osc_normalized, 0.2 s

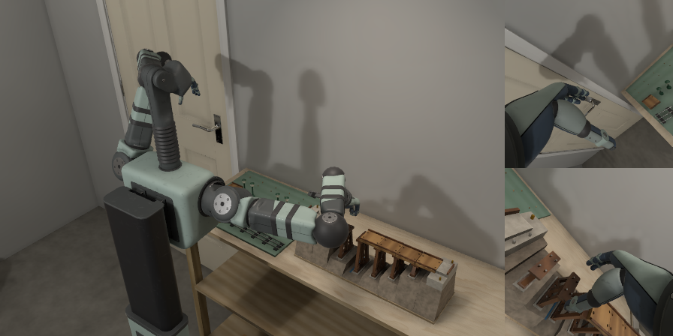R 438 -389 1044, 1 -2 -100, 100 -9 1, 72, tips 13 -3 105, 20 81 106, 5 82 105, -8 34 55. L 482 326 1309, 0 0 -100, -100 0 0, 81, tips 13 10 103, 18 -89 104, 3 -89 105, -11 -90 102. Base. Camera -802 -1002 2092, 66 54 -52, 60 -80 -6

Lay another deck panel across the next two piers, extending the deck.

[-0.009, 0.304, 0.000, 0.005, 0.010, -0.048, -0.80, 0.000, 0.000, 0.000, 0.000, 0.000, 0.000, 0.000, 0.000, 0.000, 0.000, 0.000, 0.000, 0.001, -0.002, 0.000, 0.000, 0.000, 0.000, -1.00, 0.000, 0.000, 0.000, 0.000, 0.000, 0.000, 0.000, 0.000, 0.000, 0.000, 0.000, 0.000, 0.000, 0.000, 0.000]
